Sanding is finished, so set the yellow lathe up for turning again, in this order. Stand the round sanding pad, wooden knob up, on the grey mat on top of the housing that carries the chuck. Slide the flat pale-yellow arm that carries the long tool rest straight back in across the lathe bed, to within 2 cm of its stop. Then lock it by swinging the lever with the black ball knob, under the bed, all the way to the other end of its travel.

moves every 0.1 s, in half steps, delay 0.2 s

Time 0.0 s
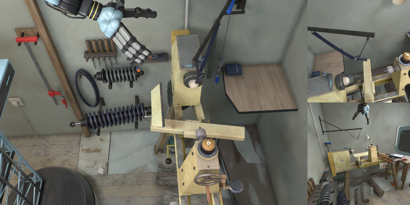C553 R486681459585552494481519404153t500408676i530590678m500590678r470590678e340573437

hold
R503508489499500503500t500503500i500497500m500497500r500497500
R506520472499498506500t500507500i500493500m500493500r500493500
R516536450496496509500t500510500i500490500m500490500r500490500
R525552430493496516500t500510499i500490499m500490499r500490499
R530560423493496519500t500509499i500490499m500490499r500490499
R531560424494494518500t500508500i500490500m500490500r500490500
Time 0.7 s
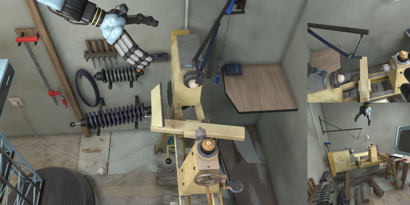C553 R489686452583556494482517403142t500416676i530581679m500581679r470581679e343574437

R530556427496494517500t500507500i500490500m500490500r500490500
R529554428496494517500t500507500i500489500m500489500r500489500
R532554433494494518500t500507500i500489500m500489500r500489500
R535554436494494518500t500507499i500488500m500488500r500488500
R538558436494494518500t500508499i500488500m500488500r500488500
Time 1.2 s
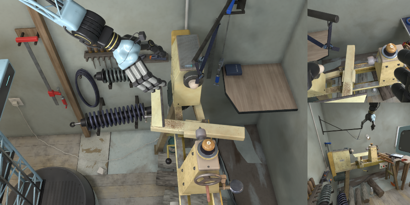C553 R496702433573568495485509402114t500427676i530565678m500565678r470565678e357578436

R541564430495494519500t500509500i500488500m500488500r500488500
R549568427494492520500t500509500i500489500m500489500r500489500e586542475
R555572429494492520500t500510500i500495500m500495500r500495500e593550475
R560574430495492522500t500511500i500495500m500495500r500495500e596558481
R564574437497490521500t500511500e598568487
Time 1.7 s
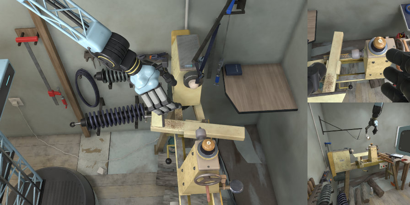C553 R507718416561579495490501401086t500439676i530548678m500548678r470548678e376586432

R571574440497490521500t500510500e599578488
R574572445497490521500t500503500i500497500m500497500r500497500e597584489
R575568454495492519500i500499500m500499500r500499500e592590490
R571562463496492517500t500502500
R557548474498494513500t500506500i500498500m500498500r500498500
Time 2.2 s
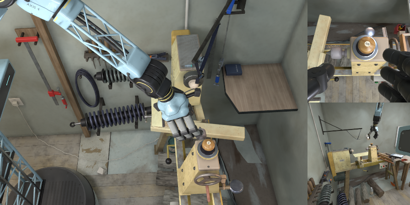C553 R524738400544590496498497400070t500450676i530544678m500544678r470544678e401604428

R539530483498496508500t500501500i500501500m500501500r500501500
R516514492t500502500
hold
hold
hold
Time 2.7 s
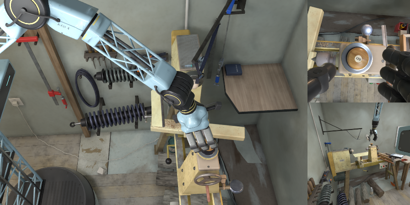C553 R535747395536593496502495400068t500453676i530544678m500544678r470544678e416621426

R503514498t500502500i500498500m500498500r500498500
R508528497t500501500i500499500m500499500r500499500
R512544497t500504500i500498500m500498500r500498500
R515550498t500501500
R515554498i500499500m500499500r500499500
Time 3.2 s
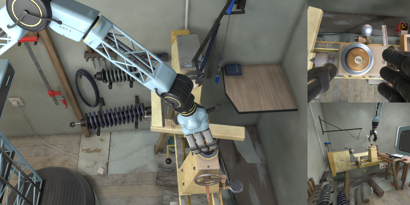C553 R535751395536593496502495400066t500454676i530544678m500544678r470544678e417622426

R512552497t500503499i500498500m500498500r500498500
R511544498t500502500
R511532498i500499500m500499500r500499500
R504518500t500504500i500498500m500498500r500498500
Rt500501500i500499500m500499500r500499500
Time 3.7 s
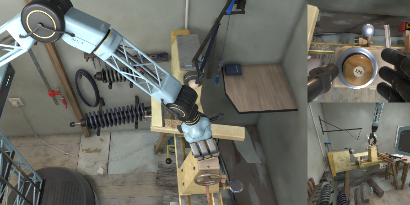C553 R539763394536593496502495400062t500457676i530542678m500542678r470542678e423631424

Rt500503500i500498500m500498500r500498500
hold
Rt500505500i500495500m500495500r500495500
Rt500505500i500495500m500495500r500495500
Rt500505500i500495500m500495500r500495500
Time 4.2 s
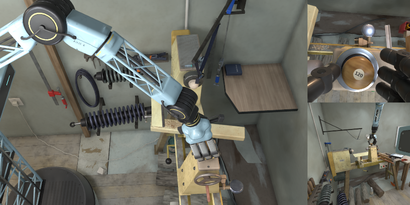C553 R539765394536593496502495400057t500460676i530540678m500540678r470540678e424633424

Rt500505500i500495500m500495500r500495500
Rt500501500i500495500m500495500r500495500
Ri500495500m500495500r500495500
Rt500499500i500495500m500499500r500495500
Ri500495500r500495500
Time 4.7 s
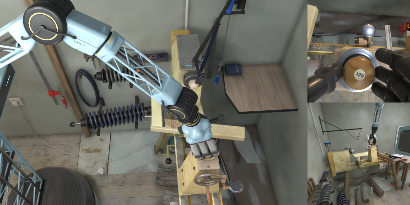C553 R539765394536593496502495400046t500465676i530533678m500534678r470533678e424633424

R500500500i500495500m500501500r500495500
Ri500495500r500495500
Ri500495500r500495500
Ri500495500r500495500
Ri500495500r500495500
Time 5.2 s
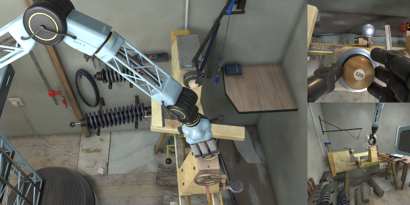C553 R539765394536593496502495400047t500464676i530525678m500534679r470525678e424633424

Ri500495500r500495500
Ri500495500r500495500
Ri500495500r500495500
Ri500495500r500495500
Ri500495500r500495500
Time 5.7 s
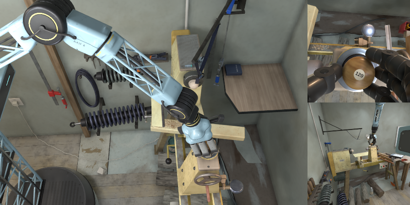C553 R539765394536593496502495400047t500464676i530518678m500534679r470518678e424633424

Ri500495500r500495500
Ri500498500r500495500
Ri500500499r500495500
Rt500502499i500498499m500498499r500499499
Rt500504499i500497499
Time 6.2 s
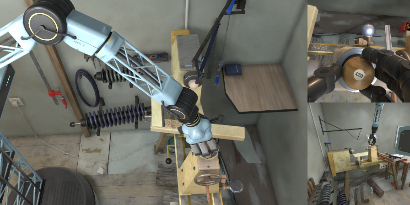C553 R539765394536593496502495400047t500464676i530513679m500534679r470511678e424633424

hold
Rm500498500
R500496500
R500486500
R500472500
R500464500
R499466498r500499500
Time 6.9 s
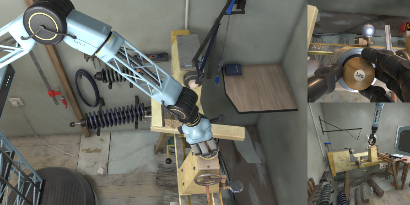C553 R539765394536593496502495400045t500465676i530512678m500533678r470510677e424633424

R499480498i500499500
Rm500497499
R500498500t500503500i500498500
Rr500498500
R498500501t500503500m500499500
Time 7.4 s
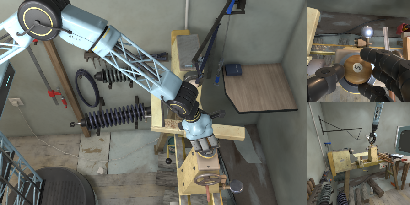C553 R539758394536593496502495400042t500466675i530510678m500531678r470510678e422629425

R496506500i500498499m500498500r500497499
R493510500t500503499
R490514499m500498500
R492514498t500502500i500499500
Rt500500501i500500501m500499500r500499500
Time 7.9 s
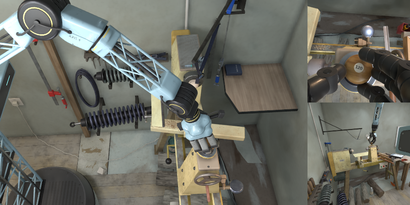C553 R539759394536593496502495400037t500469675i530508677m500529678r470509677e422629425

R500504500t500499500i500501500m500500499r500501500
Rt500498500i500502500m500501500
Ri500502500r500503501
Rt500498500i500502500m500502500
Rt500496500i500504500m500503500r500505500
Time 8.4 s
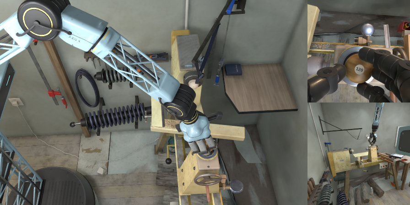C553 R537761394536593496502495400038t500469675i530508677m500530677r470508677e422629424

Rt500493500i500510500m500507500r500511500
Rt500490501i500516501m500510501r500518500
Rt500488500i500518500m500512500r500520500
Rt500490500i500520500m500509500r500520500
Rt500494500i500516501m500505500r500514501
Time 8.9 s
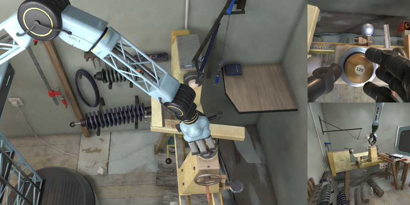C553 R537761394536593496502495400051t500462676i530518677m500537678r470519677e422629424

Rt500498500i500510501m500501500
Rt500501500m500499500
Rt500502500i500502500m500498500r500501500
Rt500503500m500497500
Rt500503500m500497500
Rt500503500m500497500
Rm500497500
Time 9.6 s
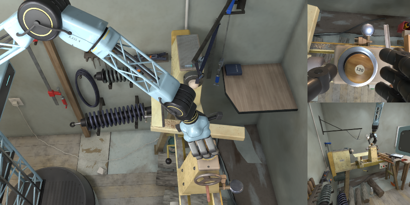C553 R537761394536593496502495400065t500455676i530539678m500543678r470539678e422629424

Rt500502500
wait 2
R502510499500500504500
R505522497500500507500
R508528497501500509500
R508524497501500506500
R503512498500500504500
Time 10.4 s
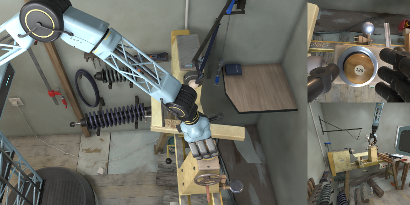C553 R538763394534594496502495400059t500458676i530540678m500540678r470539678e423632425

hold
R500500500
Rt500502500i500498500m500498500r500498500
Rt500505500i500495500m500495500r500495500
Ri500495500m500495500r500495500
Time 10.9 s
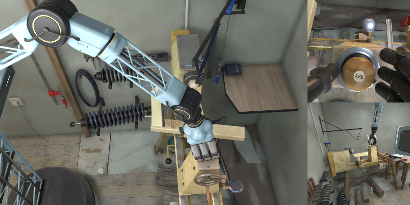C553 R539766393530595496503495400059t500458676i530540678m500540678r470539678e425636425

Rt500505500i500494500m500495500r500495500
Rt500505500i500494500m500495500r500494500
Rt500505500i500494500m500495500r500494500
Rt500505500i500494500m500495500r500494500
Rt500502500i500494500m500495500r500494500
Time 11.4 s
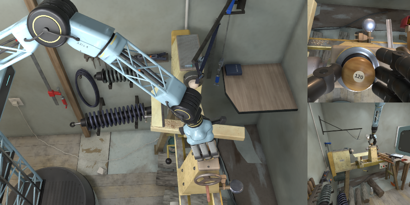C553 R539766393530595496503495400047t500463676i530533678m500534678r470533678e425636424

Rt500499500i500494500m500495500r500494500
Rt500499500i500494500m500500499r500494500
Ri500494500m500501500r500493500
Ri500494500
Ri500494500r500492499
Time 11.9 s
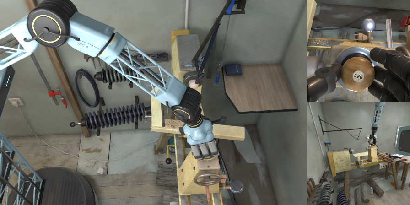C553 R539766393530595496503495400041t500464676i530524678m500529678r470527679e425636425

Ri500494500r500491499
Ri500494500
Ri500494500r500492499
Ri500499500r500491499
Ri500500499
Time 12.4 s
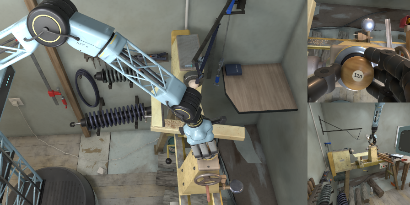C553 R539766393530595496503495400043t500464676i530516679m500530678r470524680e425636425

Rr500491499
Rr500490498
Rr500490498
Rr500490498
Rr500493499
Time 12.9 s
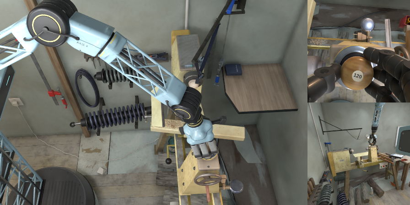C553 R538765393530595496503495400044t500463676i530515678m500530678r470521680e425636425

Rr500494500
Rr500494500
Rt500504499i500499500m500498500r500500499
Rt500507498i500497499m500496499r500499499
hold
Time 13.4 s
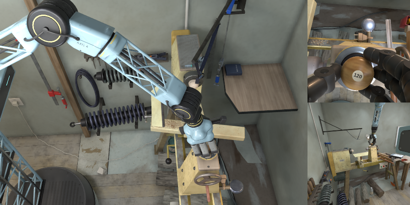C553 R539766393530595496503495400044t500463676i530515678m500530678r470510678e425636425

Ri500497499
Ri500497499r500498499
R500500500
R500488500
R500472500t500503500r500501501
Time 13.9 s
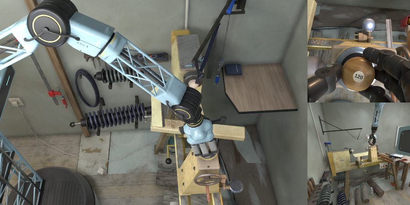C553 R539766393530595496503495400040t500466676i530514678m500529678r470509677e425636425

R499462498
R499466498
R500480500t500504499r500499500
Rt500505499m500496499r500498499
hold
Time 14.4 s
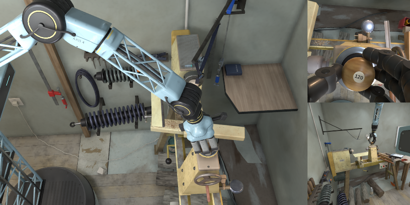C553 R538760393531595496503495400040t500466676i530514678m500529678r470509677e424632425

R500498500i500497499
R497498502
R485498514500498500500
R470496531500496500500
R447494551500494500500
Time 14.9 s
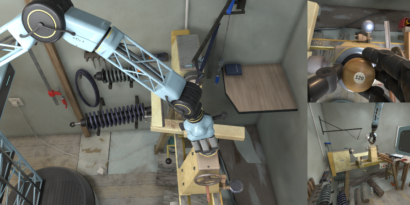C553 R539759393530595496503495400039t500467676i530513678m500529678r470507677e423632425

R429494568500492500500
R420494576500490500500
R417494579500490500500
R418494581501490502500
R417494582501490502500
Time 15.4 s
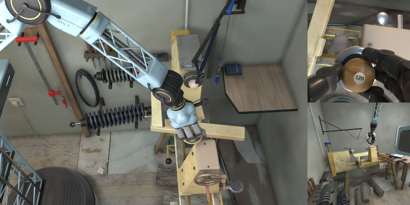C553 R525758407531595498509495400039t500467676i530513677m500529678r470507677e415620431

R419494583501490502500
R423494588499488503500
R432494591499488503500
R439496599501488502500t500504499m500495499
R452496605500488500500
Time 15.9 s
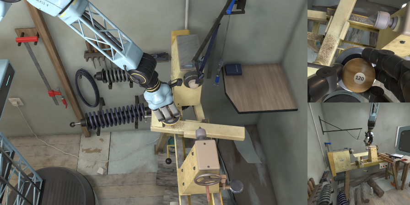C553 R502757431531595502519495402039t500467676i530513677m500529678r470507677e403607439

R464496609500488500500
R481496613499488503500
R496498615499488503500
R514498614501488502500
R525500612502488499500
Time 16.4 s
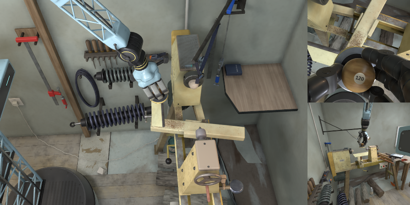C553 R493756455531595505528496404038t500467676i530512677m500529678r470507677e394603451

R537500609502490499500
R543502607500490500500
R551500605500490500500
R553500601500490500500
R553500601502490499500
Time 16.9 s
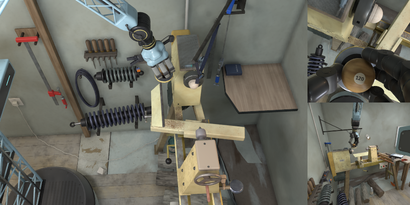C553 R501756487529595508538496408038t500468676i530512677m500529678r470507677e395611467

R553500601502490499500
R554500603501490497500
R554500603501492497500
R553500604502492499500
R552500599502490499500
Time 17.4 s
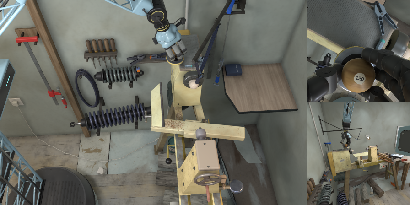C553 R515756513528595510546495411038t500468676i530512677m500529678r470507677e400626479

R553504597502490499500
R550508592502492499500
R538522573502494499500
R525534548
R515538524503498498500
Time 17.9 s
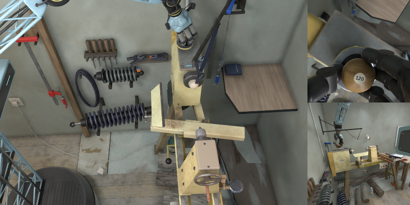C553 R528758538527596512552496415038t500468676i530512677m500529678r470507676e408649488

R508530509
R504518502
hold
hold
hold
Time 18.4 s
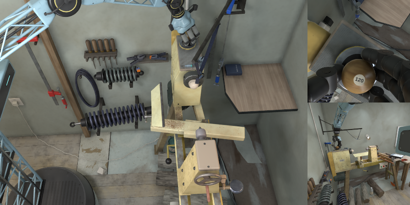C553 R531765543527595513553496416037t500468676i530512677m500527678r470507676e412661489

R499500498t500502500i500500501m500498500
R499496498t500501500i500501500m500501500
Rt500499500r500501500
R499494498t500500499i500500499m500499500r500500499
R493482497499500498500t500499500m500499500r500501500
R490464495i500501500m500500499
R480446491t500496500i500505500m500504499r500505500
